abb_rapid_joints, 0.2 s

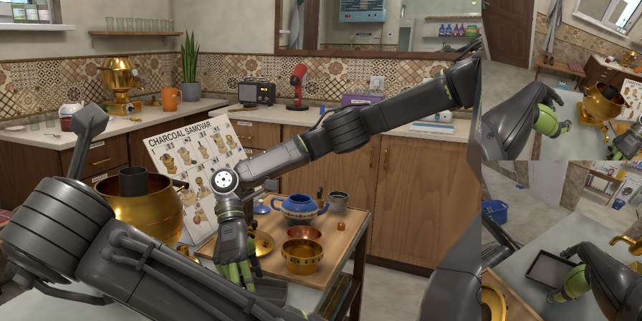R joints 62 12 -86 39 117 -75 -73, 468 -51 784, -37 -4 -93, -10 99 0, 86, tips 15 -2 125, 23 97 127, 6 100 126, -10 40 65, -21 39 59. L joints 35 35 3 80 76 -74 21, 590 296 1038, 7 -81 -58, -100 -9 0, 20, tips 15 -22 124, 15 -71 125, 6 -43 74, -10 -40 66, -21 -39 59. Torso joints 461. Base. Camera 250 688 1279, 30 -91 -28, -95 -32 0
T_ROB_R: MoveAbsJ [62.0,11.8,-85.9,39.5,117.1,-75.2,-73.3], vmax, fine, tool0;
T_ROB_R: g_MoveTo 85.5;
T_ROB_R: Set_thumb [15.3,-1.9,125.2];
T_ROB_R: Set_index [23.1,96.9,126.9];
T_ROB_R: Set_middle [6.4,100.4,125.5];
T_ROB_R: Set_ring [-9.8,40.3,65.1];
T_ROB_R: Set_little [-21.2,39.3,59.2];
T_ROB_L: MoveAbsJ [34.8,34.6,2.9,79.7,75.9,-73.8,20.6], vmax, fine, tool0;
T_ROB_L: g_MoveTo 20.0;
T_ROB_L: Set_thumb [14.6,-22.2,124.4];
T_ROB_L: Set_index [15.0,-71.0,125.2];
T_ROB_L: Set_middle [6.3,-43.4,73.9];
T_ROB_L: Set_ring [-9.6,-39.8,65.7];
T_ROB_L: Set_little [-21.2,-39.1,59.3];
Set_torso [461.0];
Set_base [0.0,0.0,0.0];

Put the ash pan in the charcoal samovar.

T_ROB_R: MoveAbsJ [61.2,10.7,-85.6,37.1,116.8,-75.2,-74.8], vmax, fine, tool0;
T_ROB_R: g_MoveTo 89.3;
T_ROB_R: Set_thumb [15.3,-6.7,124.4];
T_ROB_R: Set_index [23.7,100.5,125.5];
T_ROB_R: Set_middle [6.4,100.4,124.5];
T_ROB_R: Set_ring [-9.8,40.3,66.0];
T_ROB_R: Set_little [-20.8,39.4,59.2];
T_ROB_L: g_MoveTo 19.8;
T_ROB_L: Set_thumb [14.7,-22.4,123.9];
T_ROB_L: Set_index [14.7,-71.2,125.2];
T_ROB_L: Set_middle [6.1,-43.3,73.1];
T_ROB_L: Set_ring [-9.7,-39.8,65.7];
T_ROB_L: Set_little [-21.1,-39.1,59.4];
Set_base [0.1,0.1,0.0];
